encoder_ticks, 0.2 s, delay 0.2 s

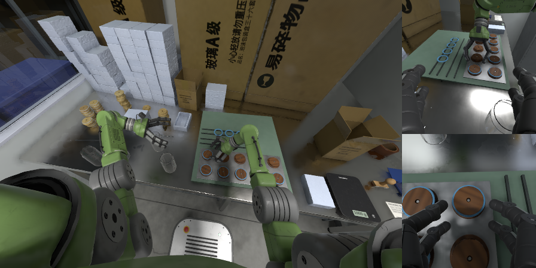R joints -5 -15 87 13 67 -101 33, 512 -14 817, 0 59 -81, 100 0 0, 60, tips 19 -38 147, 18 38 147, -18 39 147, -18 -38 146. L joints 35 -3 86 10 128 -151 55, 505 240 977, 15 -90 -40, -99 -17 0, 126, tips 19 73 146, 18 -73 147, -18 -73 147, -18 73 147. Torso joints 670. Base. Camera 108 11 1510, 61 8 -79, 13 -99 0
1994,1883,3042,2200,2814,897,2420,60,19,-38,147,18,38,147,-18,39,147,-18,-38,146,2445,2009,3024,2167,3505,326,2669,126,19,73,146,18,-73,147,-18,-73,147,-18,73,147,670,0,0,2048

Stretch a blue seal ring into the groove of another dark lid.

1962,1918,3065,2180,2722,924,2576,35,19,-24,147,18,24,147,-18,25,147,-18,-25,146,2445,2009,3023,2167,3505,326,2669,126,19,73,147,18,-73,147,-18,-73,147,-18,73,147,670,0,0,2048
